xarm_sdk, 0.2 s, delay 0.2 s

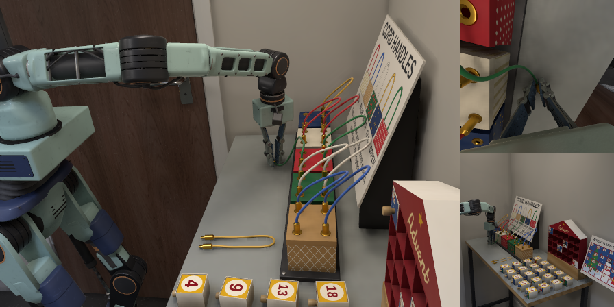R 592 228 21, -4 8 -100, -88 -48 0, 10. Base. Camera 725 -816 584, -22 86 -45, 98 19 -11
arm.set_servo_cartesian([591.6, 228.0, 21.1, -179.9, 5.1, -61.2])
arm.set_gripper_position(64)
base.move(0.0, 0.0, 0.0)

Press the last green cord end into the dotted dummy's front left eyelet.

arm.set_servo_cartesian([592.3, 222.5, 43.7, -179.4, 4.9, -55.8])
arm.set_gripper_position(1)
base.move(0.0, 0.1, 0.0)
